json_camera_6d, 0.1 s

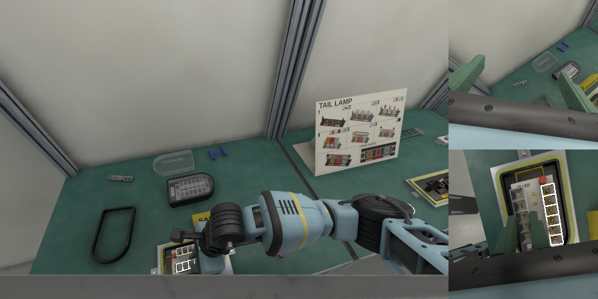R -79 303 512, -41 71 57, -25 -69 68, 20. L -447 -102 312, 29 -18 94, 84 51 -16, 110. Base. Head 0 46. Camera 650, 0 -70 -72
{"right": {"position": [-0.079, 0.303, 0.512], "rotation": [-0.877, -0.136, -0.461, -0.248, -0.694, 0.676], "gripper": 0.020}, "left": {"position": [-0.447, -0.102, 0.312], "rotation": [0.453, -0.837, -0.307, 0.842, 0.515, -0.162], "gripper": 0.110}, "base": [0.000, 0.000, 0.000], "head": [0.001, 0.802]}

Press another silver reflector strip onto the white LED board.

{"right": {"position": [-0.079, 0.311, 0.519], "rotation": [-0.877, -0.139, -0.459, -0.244, -0.694, 0.677], "gripper": 0.000}, "left": {"position": [-0.447, -0.102, 0.312], "rotation": [0.453, -0.837, -0.307, 0.842, 0.515, -0.162], "gripper": 0.110}, "base": [0.000, 0.000, 0.000], "head": [0.001, 0.802]}
